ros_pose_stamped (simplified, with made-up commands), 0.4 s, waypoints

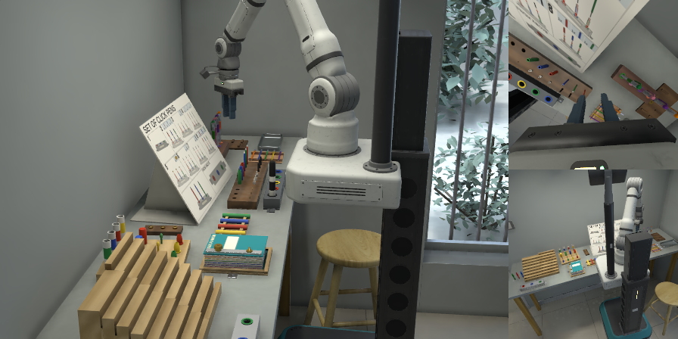R 424 -290 981, 0 1 -100, 70 -72 -1, 28. Base. Camera -53 1874 1531, 17 -93 -32, -98 -18 0
pose: {position: {x: 0.4237, y: -0.2904, z: 0.9805}, orientation: {x: -0.926, y: -0.377, z: 0.000, w: 0.003}}
gripper: {position: 0.0285}
base: {forward: 0.0000, left: 0.0000, turn_left: 0.000}

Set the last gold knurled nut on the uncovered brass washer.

pose: {position: {x: 0.4540, y: -0.4368, z: 0.9786}, orientation: {x: -0.823, y: -0.568, z: -0.009, w: 0.017}}
base: {forward: 0.0001, left: 0.0000, turn_left: 0.000}
